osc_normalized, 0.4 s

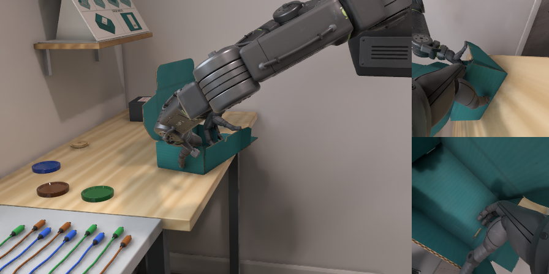R 497 -139 807, -56 7 -82, 82 -11 -57, 81, tips 13 -31 88, 19 65 104, 3 63 105, -10 66 103, -24 61 92. L 532 56 808, 38 -26 -89, 24 95 -18, 22, tips 13 -23 104, 17 -58 106, 4 -57 106, -11 -54 103, -23 -54 91. Base. Camera 20 1153 1221, 37 -89 -28, -93 -38 -3

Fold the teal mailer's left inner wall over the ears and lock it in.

[0.008, -0.004, 0.023, -0.011, -0.026, -0.002, -1.00, 0.000, 0.000, 0.000, 0.000, 0.000, 0.000, 0.000, 0.000, 0.000, 0.000, 0.000, 0.000, 0.000, 0.000, 0.000, 0.000, 0.000, 0.000, 0.000, 0.000, 0.000, 0.49, 0.000, 0.000, 0.000, 0.000, 0.000, 0.000, 0.000, 0.000, 0.000, 0.000, 0.000, 0.000, 0.000, 0.000, 0.000, 0.000, 0.000, 0.000]
